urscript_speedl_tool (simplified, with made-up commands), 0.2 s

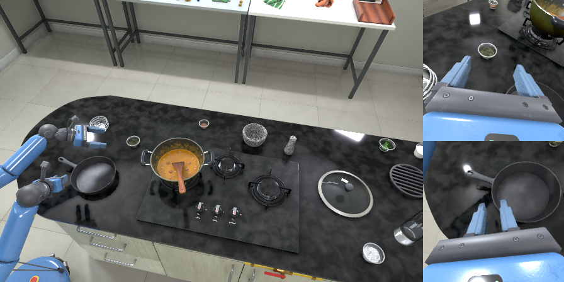R -622 993 611, -7 68 73, 99 0 10, 28. L -510 1004 848, 84 47 27, 31 0 -95, 86. Base. Camera 1959, 1 77 64, 100 -1 0

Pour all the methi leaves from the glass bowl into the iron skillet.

right: speedl(in_tool([0.000, 0.000, 0.000, 0.00, 0.00, 0.00]), a=5)
right: rq_move(179)
left: speedl(in_tool([0.000, 0.000, 0.000, 0.00, 0.00, 0.00]), a=5)
left: rq_move(22)
set_base([0.170, -0.267, 0.31])
